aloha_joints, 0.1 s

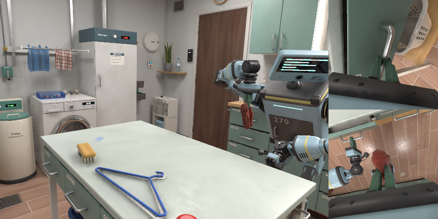R joints 147 23 -85 89 -66 105 -109, 488 -85 1083, -1 -1 -100, 0 -100 1, 8. L joints 109 27 -112 110 7 -80 19, 582 100 757, 86 1 -52, -52 -1 -86, 12. Torso joints 337. Base. Camera 1658 602 1300, -63 -75 -20, -77 64 3
[1.896, 0.475, -1.960, 1.928, 0.122, -1.392, 0.329, 0.11, 2.559, 0.395, -1.481, 1.559, -1.156, 1.830, -1.908, 0.07, 0.337, 0.000, 0.000, 0.000]

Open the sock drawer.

[1.886, 0.488, -1.966, 2.012, 0.104, -1.467, 0.334, 0.00, 2.562, 0.397, -1.480, 1.567, -1.154, 1.830, -1.900, 0.08, 0.337, 0.000, 0.000, 0.000]
